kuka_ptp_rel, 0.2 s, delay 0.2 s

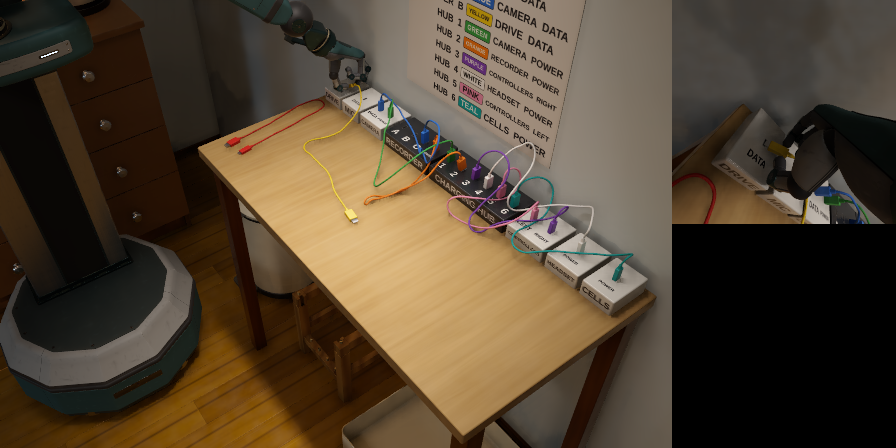R joints -70 81 48 11 -20, 322 717 42, 22 1 -98, 8 100 3, 6, tips 18 30 107, 18 63 107, 5 40 64. Torso joints 699. Base. Camera 1479 -56 897, -63 38 -68, 56 83 -5

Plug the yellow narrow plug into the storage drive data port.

GRIP(1.0)
SET_thumb({thumb_x -0.4, thumb_y 5.0, thumb_z 0.0})
SET_index({index_x 0.6, index_y -5.0, index_z 0.6})
SET_middle({middle_x 1.0, middle_y 4.1, middle_z 10.0})
